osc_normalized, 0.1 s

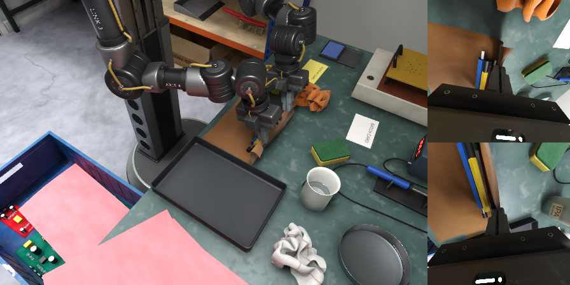R 452 -113 73, 26 9 -96, 97 -1 26, 2. L 455 33 78, 25 -9 -96, 97 0 26, 2. Base. Camera 637 -634 741, -35 51 -79, 83 56 0

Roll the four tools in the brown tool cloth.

[0.000, 0.000, 0.000, 0.000, 0.000, 0.000, 0.95, 0.000, 0.000, 0.000, 0.000, 0.000, 0.000, 0.95, 0.000, 0.000, 0.000]
